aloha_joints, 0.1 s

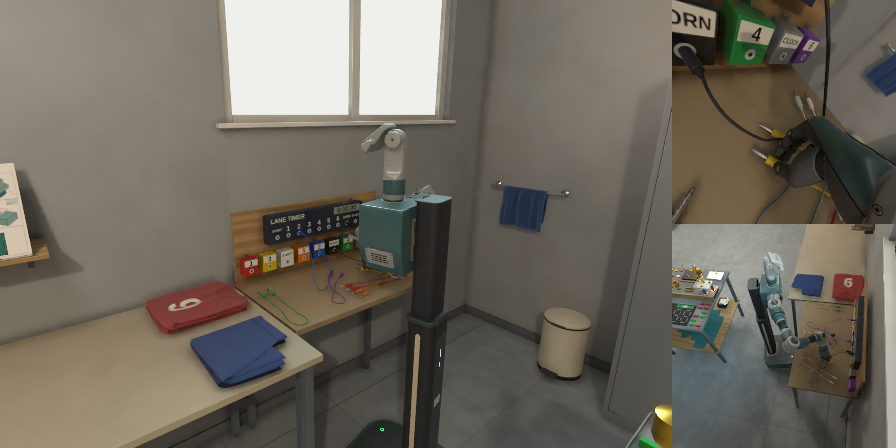R joints 88 75 -122 111 -140 76 -47, 438 -428 826, 7 2 -100, 23 -97 0, 6, tips 15 36 124, 24 58 125, 6 58 125, -10 41 66, -21 39 60. Torso joints 710. Base. Camera -601 1145 1556, 59 -76 -26, -79 -61 0
[1.531, 1.305, -2.136, 1.932, -2.440, 1.335, -0.826, 0.07, 0.015, 0.036, 0.124, 0.024, 0.058, 0.125, 0.006, 0.058, 0.125, -0.010, 0.041, 0.066, -0.021, 0.039, 0.060, 0.710, 0.000, 0.000, 0.000]

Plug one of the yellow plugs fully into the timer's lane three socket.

[1.524, 1.300, -2.137, 1.927, -2.443, 1.330, -0.820, 0.24, 0.015, 0.028, 0.124, 0.024, 0.066, 0.126, 0.006, 0.066, 0.125, -0.010, 0.040, 0.066, -0.021, 0.039, 0.060, 0.710, 0.000, 0.000, 0.000]
